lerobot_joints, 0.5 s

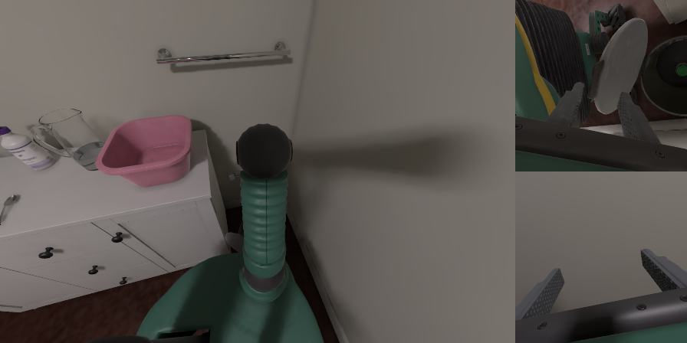R joints 99 27 -4 140 61 78 13, 235 -413 696, 92 21 -34, 21 -98 -2, 110. L joints 89 13 -2 127 -8 69 -112, 26 403 670, -13 -48 -87, 41 77 -49, 50. Torso joints 316. Base. Head 86 47. Camera 36 79 1302, 5 68 -74, 100 -7 0
{"right_j1.pos": 99.3, "right_j2.pos": 26.5, "right_j3.pos": -4.4, "right_j4.pos": 139.9, "right_j5.pos": 61.0, "right_j6.pos": 78.3, "right_j7.pos": 13.1, "right_grip.pos": 100, "left_j1.pos": 88.6, "left_j2.pos": 13.0, "left_j3.pos": -1.7, "left_j4.pos": 126.8, "left_j5.pos": -7.6, "left_j6.pos": 69.3, "left_j7.pos": -111.8, "left_grip.pos": 45, "t1.pos": 315.7, "forward.pos": 0.0, "left.pos": 0.0, "turn_left.pos": 0.0, "pan.pos": 86.0, "tilt.pos": 47.3}

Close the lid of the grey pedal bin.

{"right_j1.pos": 99.2, "right_j2.pos": 26.5, "right_j3.pos": -4.4, "right_j4.pos": 139.9, "right_j5.pos": 61.0, "right_j6.pos": 78.3, "right_j7.pos": 13.1, "right_grip.pos": 100, "left_j1.pos": 88.7, "left_j2.pos": 13.9, "left_j3.pos": -1.9, "left_j4.pos": 126.6, "left_j5.pos": -7.8, "left_j6.pos": 70.5, "left_j7.pos": -112.1, "left_grip.pos": 45, "t1.pos": 315.7, "forward.pos": 0.0, "left.pos": 0.0, "turn_left.pos": 0.0, "pan.pos": 85.8, "tilt.pos": 47.4}
